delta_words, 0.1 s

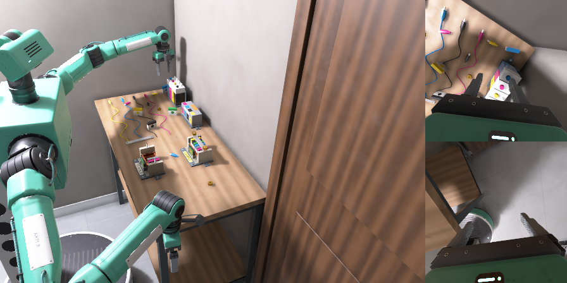R -103 929 717, 0 100 0, 26 0 -97, 110. L -242 797 1809, -1 100 0, 72 1 69, 61. Base. Camera 961, 2 57 82, 100 -3 0

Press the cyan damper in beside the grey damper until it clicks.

R right 0 L left 1 down 15 away 49 tipaway 1 cw 1 B500500500
